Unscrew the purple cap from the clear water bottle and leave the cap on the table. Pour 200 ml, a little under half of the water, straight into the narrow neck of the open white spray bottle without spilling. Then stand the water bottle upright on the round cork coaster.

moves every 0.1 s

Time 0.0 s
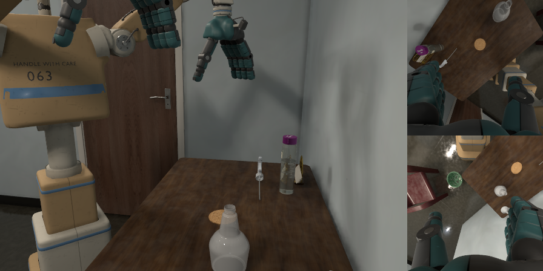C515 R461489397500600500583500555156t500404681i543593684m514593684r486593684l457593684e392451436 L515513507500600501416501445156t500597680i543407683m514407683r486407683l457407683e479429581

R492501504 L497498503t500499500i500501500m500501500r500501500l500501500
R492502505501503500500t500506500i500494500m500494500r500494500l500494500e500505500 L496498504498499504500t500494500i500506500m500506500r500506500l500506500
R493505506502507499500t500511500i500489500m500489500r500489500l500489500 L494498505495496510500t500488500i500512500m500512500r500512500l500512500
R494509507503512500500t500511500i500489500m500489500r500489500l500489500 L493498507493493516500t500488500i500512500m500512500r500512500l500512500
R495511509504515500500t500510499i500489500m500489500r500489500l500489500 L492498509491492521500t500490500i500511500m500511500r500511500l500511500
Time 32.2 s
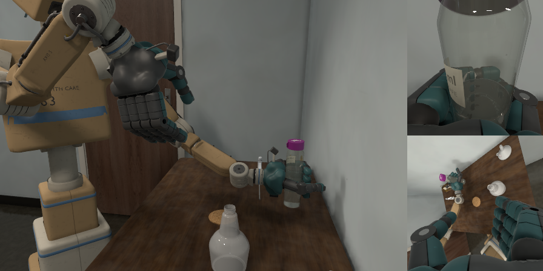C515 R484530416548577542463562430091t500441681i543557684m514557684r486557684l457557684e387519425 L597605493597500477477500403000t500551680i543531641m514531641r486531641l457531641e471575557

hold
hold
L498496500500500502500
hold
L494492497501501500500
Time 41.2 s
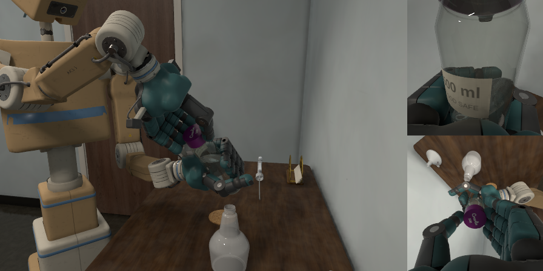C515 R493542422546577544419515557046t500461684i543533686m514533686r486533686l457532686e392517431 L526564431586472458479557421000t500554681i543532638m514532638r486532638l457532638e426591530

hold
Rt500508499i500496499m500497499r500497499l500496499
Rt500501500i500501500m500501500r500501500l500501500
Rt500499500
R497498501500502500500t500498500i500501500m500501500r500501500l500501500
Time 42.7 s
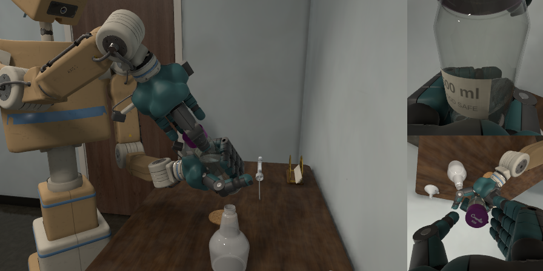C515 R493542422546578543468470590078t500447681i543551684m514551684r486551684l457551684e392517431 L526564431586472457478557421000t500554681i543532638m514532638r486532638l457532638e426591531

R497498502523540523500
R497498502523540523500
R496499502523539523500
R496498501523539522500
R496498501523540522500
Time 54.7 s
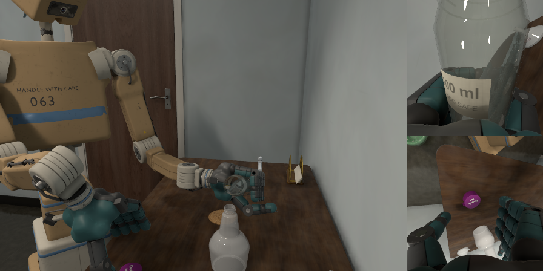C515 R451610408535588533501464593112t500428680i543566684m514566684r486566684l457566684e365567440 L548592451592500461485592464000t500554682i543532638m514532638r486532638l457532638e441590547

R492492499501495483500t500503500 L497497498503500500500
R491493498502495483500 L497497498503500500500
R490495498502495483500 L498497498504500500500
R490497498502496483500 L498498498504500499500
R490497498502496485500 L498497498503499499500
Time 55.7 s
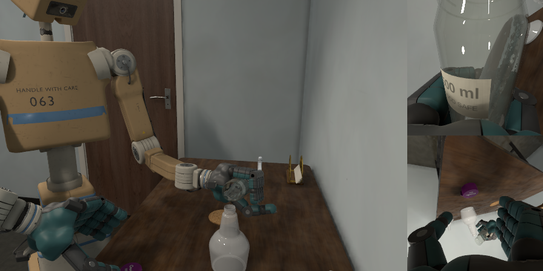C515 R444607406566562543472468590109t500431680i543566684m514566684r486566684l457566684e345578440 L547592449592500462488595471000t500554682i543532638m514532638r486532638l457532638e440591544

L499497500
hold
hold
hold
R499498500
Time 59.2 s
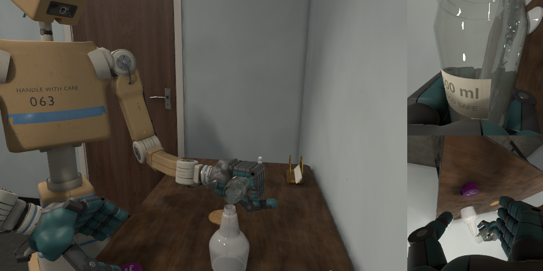C515 R444607406567561543471468590109t500431680i543566684m514566684r486566684l457566684e345578440 L547589451592500462494599486000t500554682i543532638m514532638r486532638l457532638e441590546

hold
hold
L499497500501500501500
hold
hold
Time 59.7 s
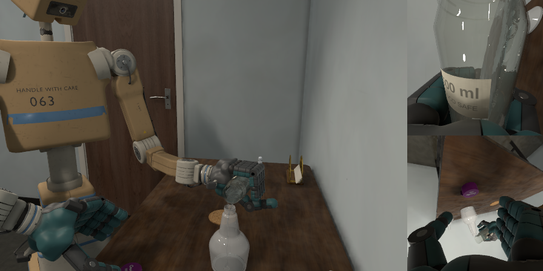C515 R444607406567561543471468590109t500431680i543566684m514566684r486566684l457566684e345578440 L547589451592501462494599486000t500554682i543532638m514532638r486532638l457532638e442590546

L498497501501500500500
hold
hold
L499497500
hold
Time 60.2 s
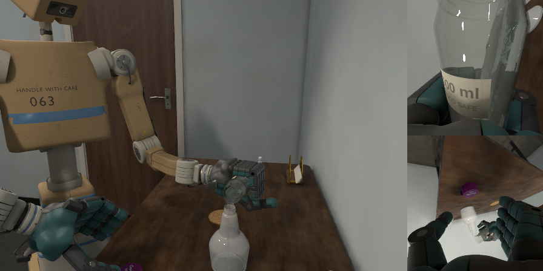C515 R444607406567561543471468590109t500431680i543566684m514566684r486566684l457566684e345578440 L547588451592500462494599487000t500554682i543532638m514532638r486532638l457532638e441590546

hold
hold
L498497500501500500500
hold
hold
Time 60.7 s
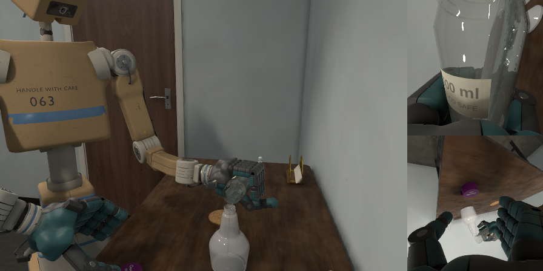C515 R444607406567561543471468590109t500431680i543566684m514566684r486566684l457566684e345578440 L547588451592500462495599487000t500554682i543532638m514532638r486532638l457532638e441590546

L499497500501500501500
hold
hold
hold
L498497501
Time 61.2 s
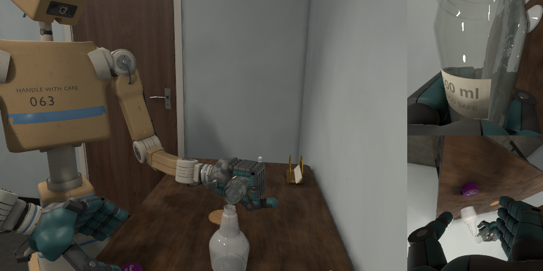C515 R444607406567561543471468590109t500431680i543566684m514566684r486566684l457566684e345578440 L547588451592501462494599488000t500554682i543532638m514532638r486532638l457532638e442590546

L498497501501500500500
hold
hold
hold
L499497500
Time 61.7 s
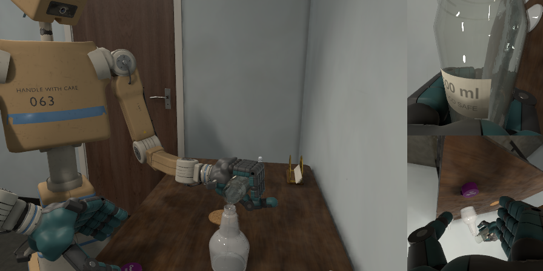C515 R444607406567561543471468590109t500431680i543566684m514566684r486566684l457566684e345578440 L547588451592500462495599489000t500554682i543532638m514532638r486532638l457532638e441590546

L499496500501500500500
hold
hold
hold
hold
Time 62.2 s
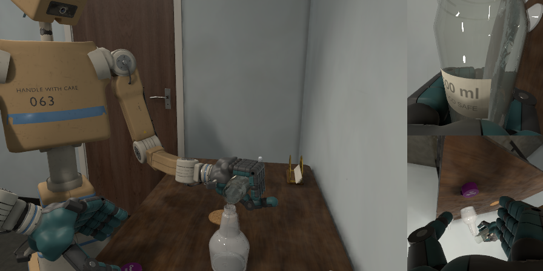C515 R444607406567561543471468590109t500431680i543566684m514566684r486566684l457566684e345578440 L547588451592500462495599489000t500554682i543532638m514532638r486532638l457532638e442590546

L498497500501500501500
hold
L499497501501500500500
L499497501
hold
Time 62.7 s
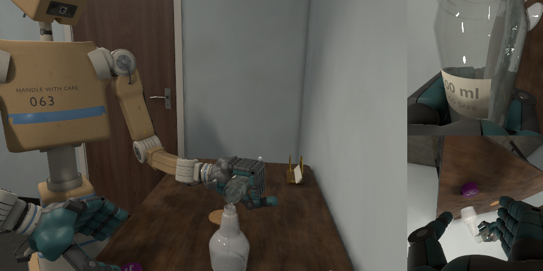C515 R444607406567561543471468590109t500431680i543566684m514566684r486566684l457566684e345578440 L547587451592500462496599490000t500554682i543532638m514532638r486532638l457532638e442590546

hold
hold
hold
L498497500501500500500
hold
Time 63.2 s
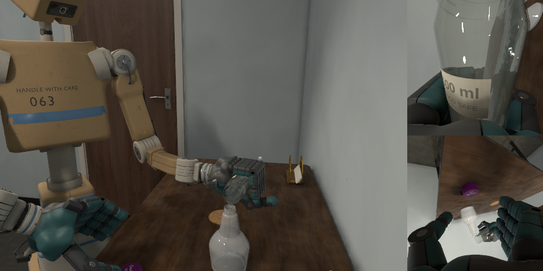C515 R444607406567561543471468590109t500431680i543566684m514566684r486566684l457566684e345578440 L547587451592500462496599491000t500554682i543532638m514532638r486532638l457532638e442590546

L499497500
hold
hold
hold
L498497501
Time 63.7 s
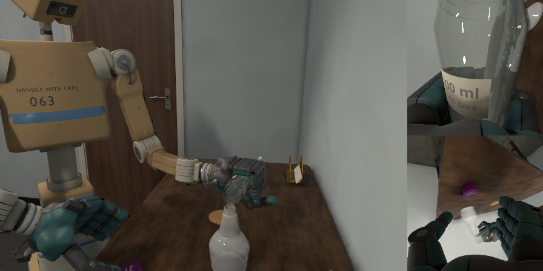C515 R444607406567561543471468590109t500431680i543566684m514566684r486566684l457566684e345578440 L547587451592500462496600491000t500554682i543532638m514532638r486532638l457532638e442590546

L498496501501500500500
hold
hold
hold
L499497500501500501500
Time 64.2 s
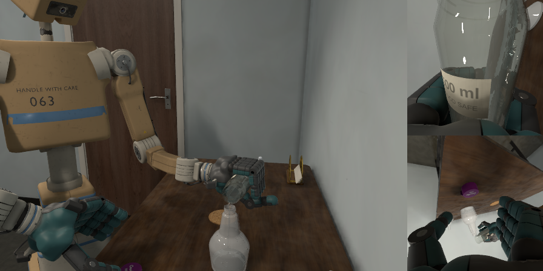C515 R444607406567561543471468590109t500431680i543566684m514566684r486566684l457566684e345578440 L547587451592500462497600492000t500554682i543532638m514532638r486532638l457532638e442590546

hold
hold
hold
L498497500501500500500
hold
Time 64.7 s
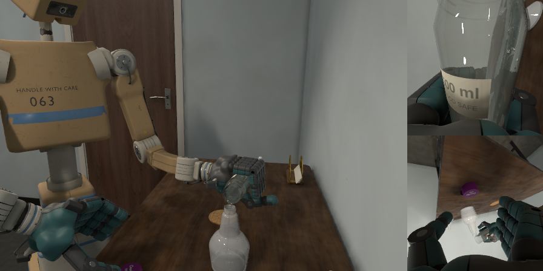C515 R444607406567561543471468590109t500431680i543566684m514566684r486566684l457566684e345578440 L547586451592501462496600493000t500554682i543532638m514532638r486532638l457532638e442590546

hold
L499497500
hold
L499497501
L499497501501500500500
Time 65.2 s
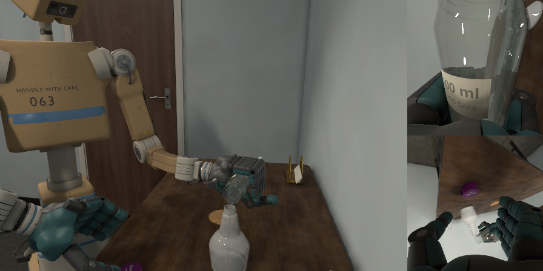C515 R444607406567561543471468590109t500431680i543566684m514566684r486566684l457566684e345578440 L547586451592501462496600493000t500554682i543532638m514532638r486532638l457532638e442590546

hold
L498497500
hold
hold
hold
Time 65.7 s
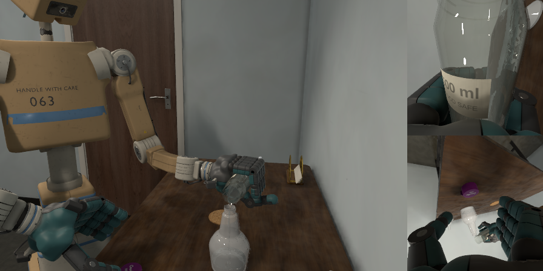C515 R444607406567561543471468590109t500431680i543566684m514566684r486566684l457566684e345578440 L547586451592501462497600494000t500554682i543532638m514532638r486532638l457532638e442590546

hold
L499500501499500501500
L499503501496500502500
L499507500493500503500
L498510500490500504500
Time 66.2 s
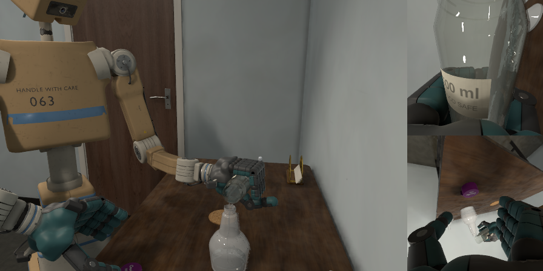C515 R444607406567561543471468590109t500431680i543566684m514566684r486566684l457566684e345578440 L548588451592501462494599488000t500554682i543532638m514532638r486532638l457532638e442590546

L498510499489500505500
L498509499490500505500
L498504499494500503500
hold
hold
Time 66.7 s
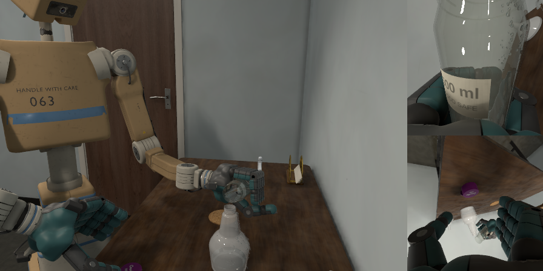C515 R444607406567561543471468590109t500431680i543566684m514566684r486566684l457566684e345578440 L547593450592501462488596474000t500554682i543532638m514532638r486532638l457532638e441590545

hold
L498498501
hold
L499498500500500500500
L499498500
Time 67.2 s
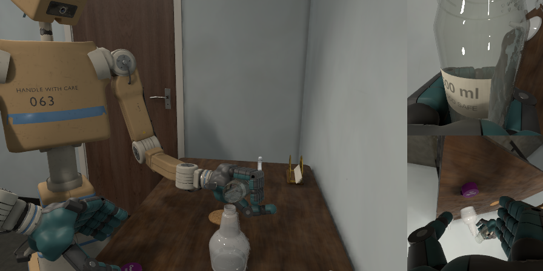C515 R444607406567561543471468590109t500431680i543566684m514566684r486566684l457566684e345578440 L547593450592501462488596474000t500554682i543532638m514532638r486532638l457532638e441590545

hold
hold
hold
hold
hold
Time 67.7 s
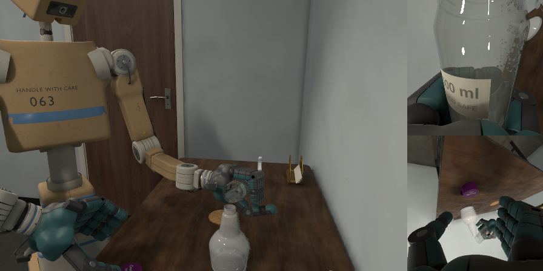C515 R444607406567561543471468590109t500431680i543566684m514566684r486566684l457566684e345578440 L547593450592500462489596474000t500554682i543532638m514532638r486532638l457532638e441590545

hold
hold
hold
hold
hold
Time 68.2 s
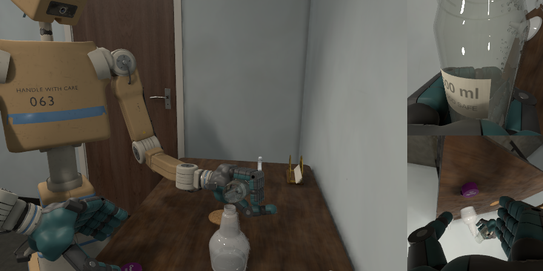C515 R444607406567561543471468590109t500431680i543566684m514566684r486566684l457566684e345578440 L547593450592500462489596474000t500554682i543532638m514532638r486532638l457532638e441590545

hold
hold
hold
hold
hold
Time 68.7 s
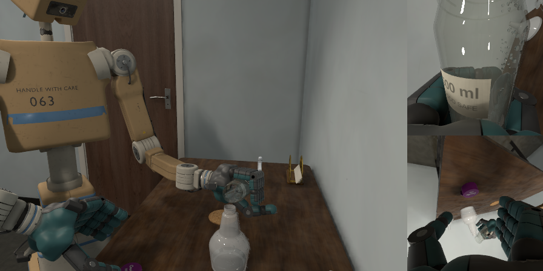C515 R444607406567561543471468590109t500431680i543566684m514566684r486566684l457566684e345578440 L547593450592500462489596474000t500554682i543532638m514532638r486532638l457532638e441590545

hold
hold
hold
hold
hold
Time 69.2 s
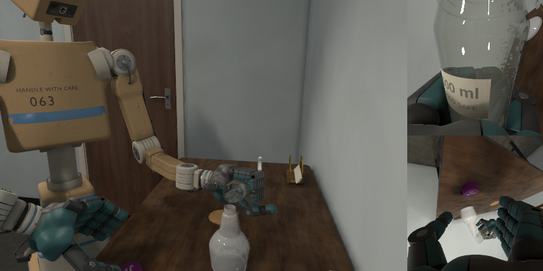C515 R444607406567561543471468590109t500431680i543566684m514566684r486566684l457566684e345578440 L547593450592500462489596474000t500554682i543532638m514532638r486532638l457532638e441590545

L499496502497501501500
L499494505493501503500
L499493508489501504500
L498494510486501505500
L496495512485502506500
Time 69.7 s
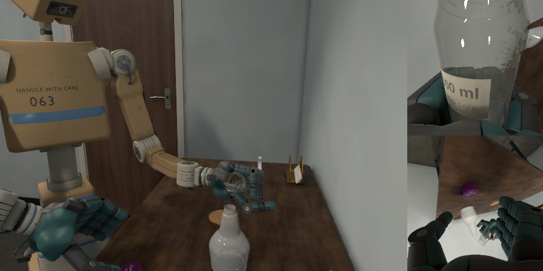C515 R444607406567561543471468590109t500431680i543566684m514566684r486566684l457566684e345578440 L547591453592499460483589459000t500554682i543532638m514532638r486532638l457532638e441591549

L495495513485502506500
L493497515485501506500
L492499516485501506500
L490501517485501506500
L489502518485501506500
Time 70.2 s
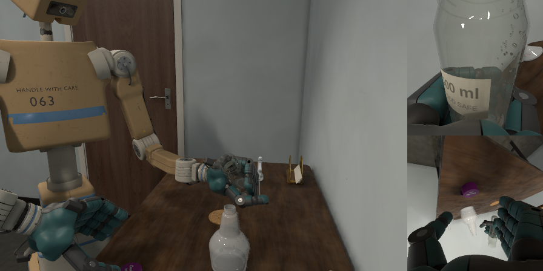C515 R444607406567561543471468590109t500431680i543566684m514566684r486566684l457566684e345578440 L544591462590498457471570435000t500554682i543532638m514532638r486532638l457532638e438591559

L489503518485501506500
L489503519485501507500
L489504518485501507500
L489504518485501507500
L489505517485501507500
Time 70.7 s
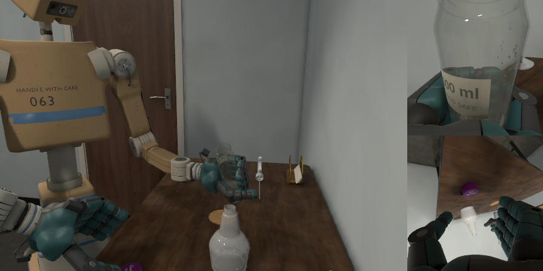C515 R444607406567561543471468590109t500431680i543566684m514566684r486566684l457566684e345578440 L538594472590498456461544419000t500554682i543532638m514532638r486532638l457532638e432591569

L489506515485501507500
L490508513486502508500
L492510512486502509500
L494512509487501508500
L495514506489501507500
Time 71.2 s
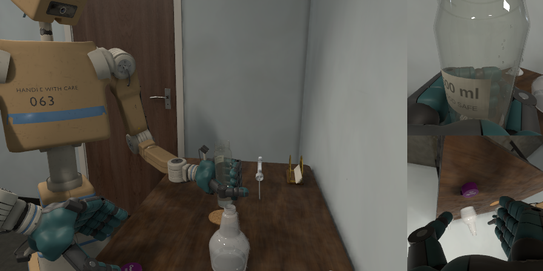C515 R444607406567561543471468590109t500431680i543566684m514566684r486566684l457566684e345578440 L534600479589499454454514412000t500554682i543532638m514532638r486532638l457532638e427590576

L496514504491501506500
L497514503492500505500
L498515501496500503500
L499514500
L499511501
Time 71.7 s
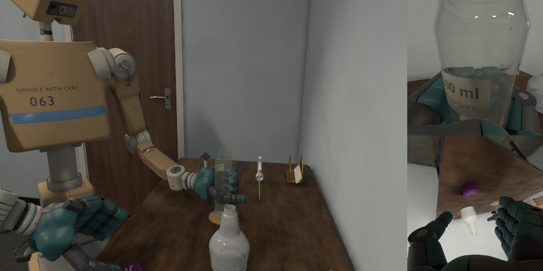C515 R444607406567561543471468590109t500431680i543566684m514566684r486566684l457566684e345578440 L533608479588500453453500412000t500554682i543532638m514532638r486532638l457532638e426590575

L499507501500500501500
L499503500
hold
hold
hold
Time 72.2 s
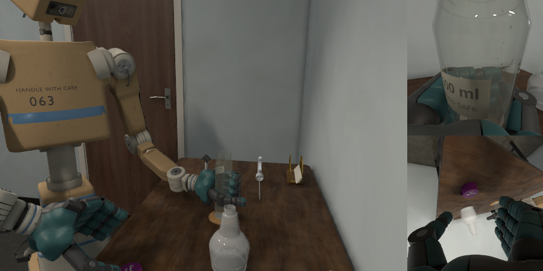C515 R444607406567561543471468590109t500431680i543566684m514566684r486566684l457566684e345578439 L534610479588501452452500412000t500554682i543532638m514532638r486532638l457532638e426590574

L498502501499500499500t500499500i500501498m500501498r500501498
Li500500499m500500499r500500499
Lt500501500i500499500m500499500r500499500l500499500
Lt500502500i500499500m500499500r500499500
Lt500503500i500499500m500499500r500499500l500499500
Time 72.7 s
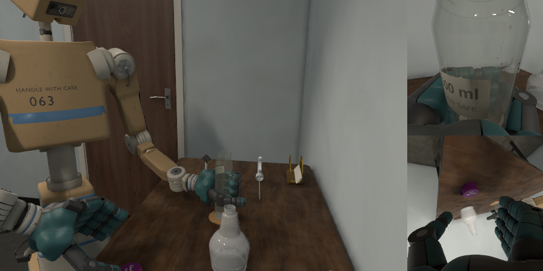C515 R444607406567561543471468590109t500431680i543566684m514566684r486566684l457566684e345578439 L533610479588501452452500412000t500554681i543531639m514531639r486531639l457531639e426590575

Lt500503500i500498501m500498501r500498501l500498501
L499501501499499498500t500507500i500484517m500484517r500484517l500484517
Lt500514499i500447538m500447538r500447538l500447538
Lt500522498i500427538m500427538r500427538l500427538
Lt500527497i500429526m500431526r500432526l500432526
